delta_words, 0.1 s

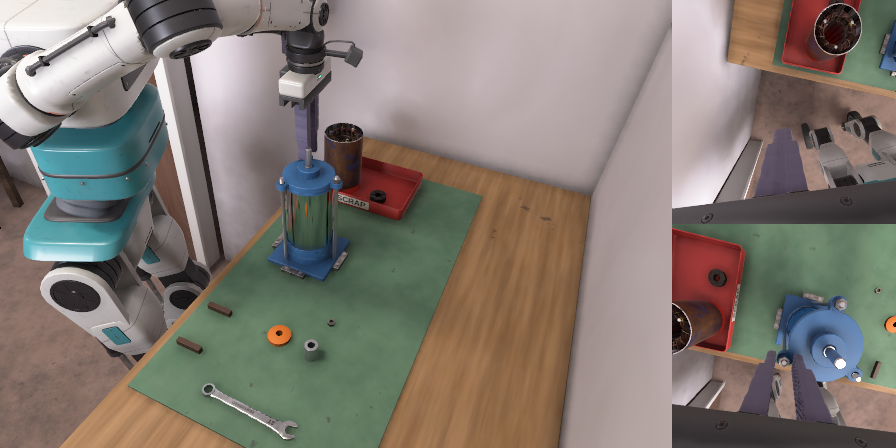R -43 510 815, 0 100 0, -35 0 -94, 22. L -104 435 1139, 0 100 0, -9 0 -100, 0. Base. Camera 737, 2 65 76, 100 -2 0

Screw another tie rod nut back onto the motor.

R right 0 ccw 26 L right 0 B500500500
